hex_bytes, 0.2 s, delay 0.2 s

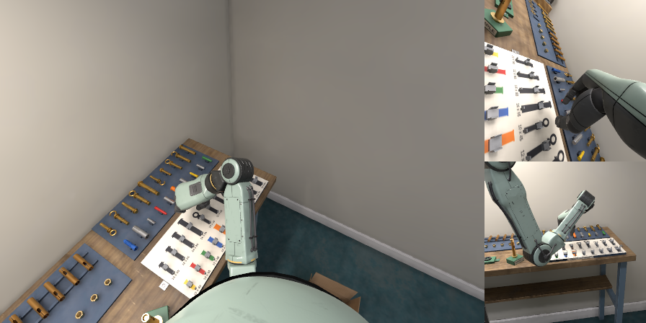R -172 689 387, -20 95 23, -96 -14 -26, 19, tips 19 30 149, 20 82 150, 8 53 90, -13 48 80. Base. Camera 790, 0 76 65, 100 0 0

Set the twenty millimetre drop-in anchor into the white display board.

7E2A968D0735771519D62800800800800800800800800800800800800800800800
